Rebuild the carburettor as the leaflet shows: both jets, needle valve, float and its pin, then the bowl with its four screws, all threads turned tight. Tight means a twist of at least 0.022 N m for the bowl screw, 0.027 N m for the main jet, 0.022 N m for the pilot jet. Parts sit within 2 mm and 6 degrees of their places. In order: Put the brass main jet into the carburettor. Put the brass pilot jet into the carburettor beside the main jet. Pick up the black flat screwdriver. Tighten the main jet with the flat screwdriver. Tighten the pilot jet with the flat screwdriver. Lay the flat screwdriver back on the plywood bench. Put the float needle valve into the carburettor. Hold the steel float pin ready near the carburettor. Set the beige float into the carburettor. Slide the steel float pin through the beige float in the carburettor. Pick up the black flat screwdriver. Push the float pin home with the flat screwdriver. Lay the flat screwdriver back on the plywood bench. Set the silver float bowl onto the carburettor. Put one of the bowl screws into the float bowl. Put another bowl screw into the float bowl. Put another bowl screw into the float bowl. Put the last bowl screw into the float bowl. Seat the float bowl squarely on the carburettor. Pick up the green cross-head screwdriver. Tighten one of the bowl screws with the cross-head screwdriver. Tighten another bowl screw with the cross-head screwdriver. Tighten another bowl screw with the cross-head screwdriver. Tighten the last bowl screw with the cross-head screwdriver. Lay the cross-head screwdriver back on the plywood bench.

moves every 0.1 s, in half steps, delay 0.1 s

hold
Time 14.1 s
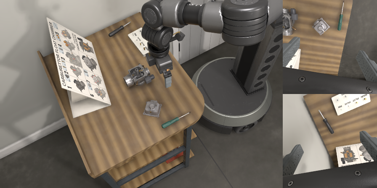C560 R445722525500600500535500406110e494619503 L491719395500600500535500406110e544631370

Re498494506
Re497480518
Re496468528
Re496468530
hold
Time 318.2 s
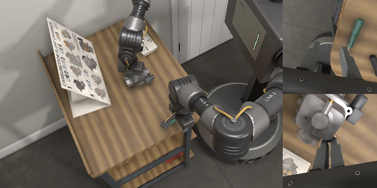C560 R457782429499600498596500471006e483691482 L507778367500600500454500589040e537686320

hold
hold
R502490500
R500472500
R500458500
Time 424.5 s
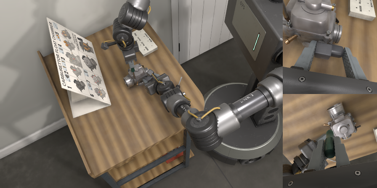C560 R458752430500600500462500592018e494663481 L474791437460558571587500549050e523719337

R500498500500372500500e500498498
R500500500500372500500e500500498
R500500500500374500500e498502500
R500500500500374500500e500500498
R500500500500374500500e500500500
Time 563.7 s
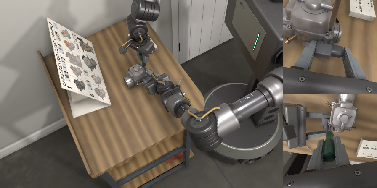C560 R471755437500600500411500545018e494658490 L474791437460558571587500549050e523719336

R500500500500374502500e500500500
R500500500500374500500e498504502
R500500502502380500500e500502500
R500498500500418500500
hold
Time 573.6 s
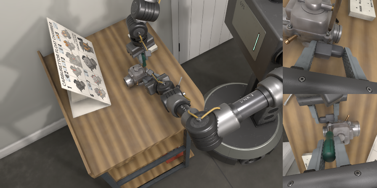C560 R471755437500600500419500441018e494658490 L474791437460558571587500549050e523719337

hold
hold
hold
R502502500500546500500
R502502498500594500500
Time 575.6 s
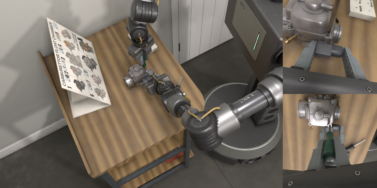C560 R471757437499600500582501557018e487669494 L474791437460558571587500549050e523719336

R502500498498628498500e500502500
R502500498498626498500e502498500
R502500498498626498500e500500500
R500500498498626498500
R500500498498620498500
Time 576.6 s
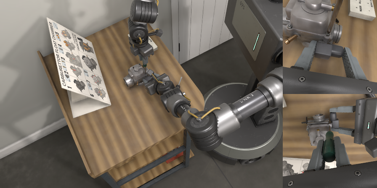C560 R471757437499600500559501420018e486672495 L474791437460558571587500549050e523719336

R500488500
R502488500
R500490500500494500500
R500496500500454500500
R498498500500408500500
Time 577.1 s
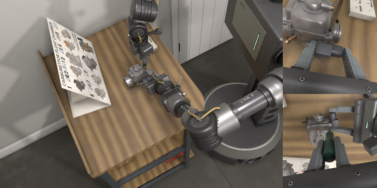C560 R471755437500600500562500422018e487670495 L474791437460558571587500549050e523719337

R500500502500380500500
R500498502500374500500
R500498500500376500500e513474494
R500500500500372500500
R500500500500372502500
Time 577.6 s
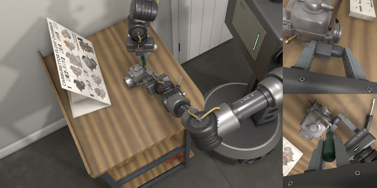C560 R471755437500600500600500509018e489665494 L474791437460558571587500549050e523719337

R502500500500372502500e516474493
R500498500500372502500
R500498500500374500500
R500498500500374500500
R500500500500374502500e517476487
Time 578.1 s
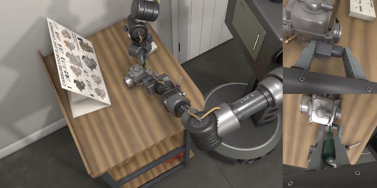C560 R471755437500600500539500592018e493660492 L474791437460558571587500549050e523719337

R500500500500372502500e510484492
R500498500500372500500
R500500500500374500500e500502500
R500500500500372500500e500502500
R500500500500372502500e497506504
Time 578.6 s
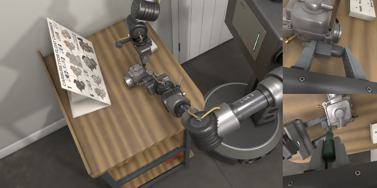C560 R471755437500600500438500578018e494658491 L474791437460558571587500549050e523719336

R500498500500372502500
R502498500500374500500e500500500
R502498500502372500500
R500500500500374500500e498502500
R500500502500382500500e498504502
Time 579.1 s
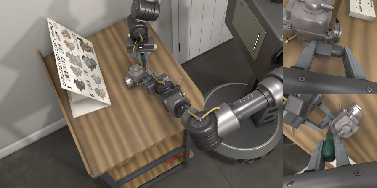C560 R471755437500600500402500482018e495657490 L474791437460558571587500549050e523719336

R500500500500422500500
hold
R500500500500492500500
R500500500
hold
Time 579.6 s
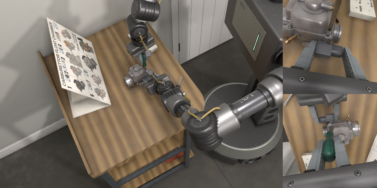C560 R471755437500600500420500441018e494658490 L474791437460558571587500549050e523719337

R500502500
R500506500
R500510500
hold
hold
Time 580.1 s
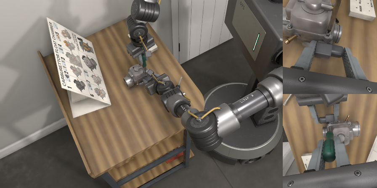C560 R471756437500600500419500441018e494659490 L474791437460558571587500549050e523719336

hold
R502494500
R502490500
R502488500
R502488500
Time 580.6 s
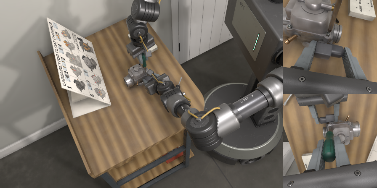C560 R471755437500600500419500441018e494658490 L474791437460558571587500549050e523719336

R500478500
R500466500
R500472500
hold
R500498500
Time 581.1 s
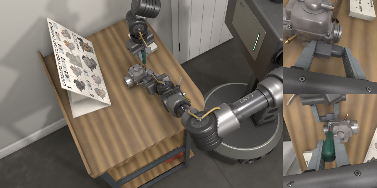C560 R471750437500600500419500441018e496655491 L474791437460558571587500549050e523719336

hold
hold
R500520500500486500500
R496538499500474500500
R496536501500478500500
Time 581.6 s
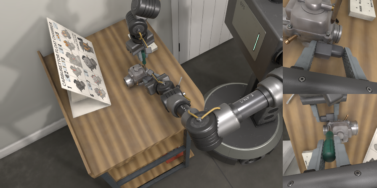C560 R471753437500600500425500434018e495657490 L474791437460558571587500549050e523719336

hold
hold
R502500500
hold
R500504498
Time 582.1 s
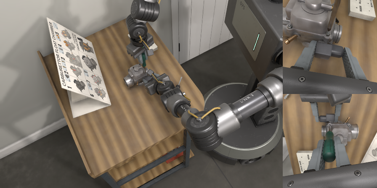C560 R470756437500600500427500431018e494658490 L474791437460558571587500549050e523719336

R500506500
R500508500
hold
R500506500
hold
hold
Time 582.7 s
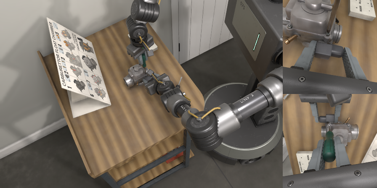C560 R470756437500600500427500432018e494658490 L474791437460558571587500549050e523719336

R500500502
R500494502
hold
R502494500
R502498500
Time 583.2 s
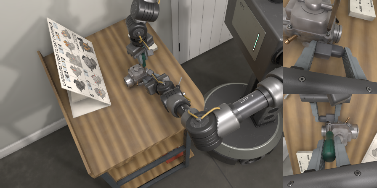C560 R470756437500600500427500432018e494658490 L474791437460558571587500549050e523719336

R500500500
hold
R500502500
R500506500
R502510500
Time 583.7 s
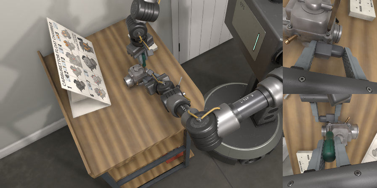C560 R470756437500600500427500432018e494658490 L474791437460558571587500549050e523719336

hold
hold
hold
R500500500
R500494500
hold
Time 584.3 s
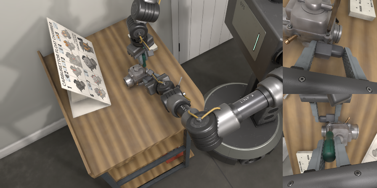C560 R470756437500600500427500431018e494658490 L474791437460558571587500549050e523719336

hold
hold
hold
R500500502
R500502502
R500506500
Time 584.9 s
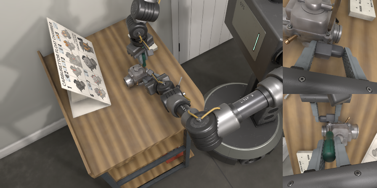C560 R470756437500600500427500432018e494658490 L474791437460558571587500549050e523719336

R502510500
hold
hold
R500506500
hold
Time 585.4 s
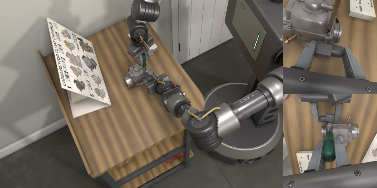C560 R470756437500600499427499432018e494658490 L474791437460557571587500549050e523719336

hold
R500500500
R500494502
hold
hold
hold
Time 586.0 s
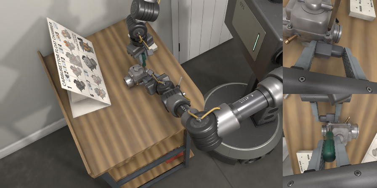C560 R470756438500600500427500431018e494658491 L474791437460558571587500549050e523719336

hold
R500500500
R500502500
R500506500
R500510500
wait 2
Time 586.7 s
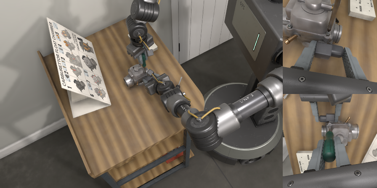C560 R470756438500600500427500432018e494658490 L474791437460558571587500549050e523719336

R502500498
R502494498
hold
R502494500
R502498500
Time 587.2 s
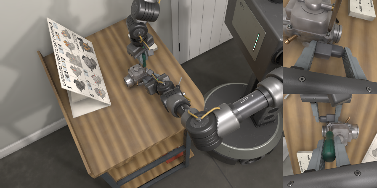C560 R471756437500600500427500431018e494658490 L474791437460558571587500549050e523719336

R500500500
R500502500
R500504500
R500506500
R500508500
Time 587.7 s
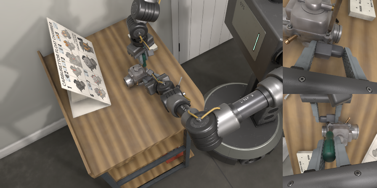C560 R471756437500600500427500432018e494658490 L474791437460558571587500549050e523719336

hold
R502504500
R502502500
hold
hold
R500504500500546500500
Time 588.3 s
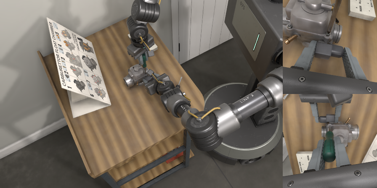C560 R471757437499600500427499432018e494659490 L474791437460558571587500549050e523719336

R500504500500594500500
R500506500500624498500
R500506500500628498500
R500506500500628500500e484524509
R502506500500630500500
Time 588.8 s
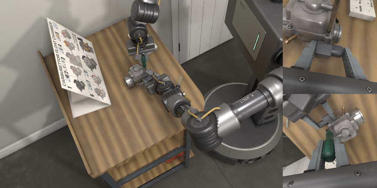C560 R471757437500600500400500506018e490664492 L474791437460557572587500549050e523719336

R500506500498628500500
R500506500498630500500
R500506500498628500500
R500504498498628500500e491518504
R500504498498630500500e498506502
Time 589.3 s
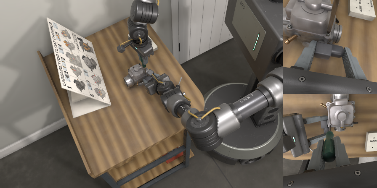C560 R471757437499600500457499590018e487669494 L474791437460557572587500549050e523719336

R500504498498628498500
R500504498498630500500e500500500
R500504498498628500500
R500504498498628500500e500498500
R500504498498628500500e498504502
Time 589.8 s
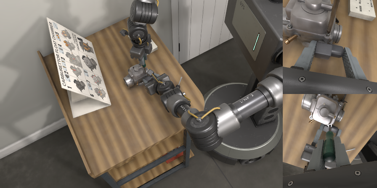C560 R471757437499600501559500581018e487670493 L474791437460557571587500549050e523719336

R498504498498630500500e500502502
R498504498498630500500e498504502
R498504498498630500500e499502504
R498504498498628500500e499500504
R500504498498626502500e497506508
